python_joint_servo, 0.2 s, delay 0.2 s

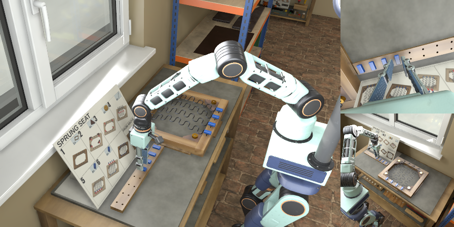R joints -38 55 -19 83 22 46 11, 549 250 70, 0 0 -100, 0 100 0, 29. Torso joints 413. Base. Camera 115 1137 1070, 28 -75 -60, -92 -38 5
arm.servo_j([-0.664, 0.952, -0.332, 1.452, 0.380, 0.800, 0.193])
arm.gripper.move(0.029)
torso.move(0.413)
base.move(0.000, 0.000, 0.000)

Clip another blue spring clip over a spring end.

arm.servo_j([-0.657, 0.981, -0.322, 1.445, 0.386, 0.775, 0.189])
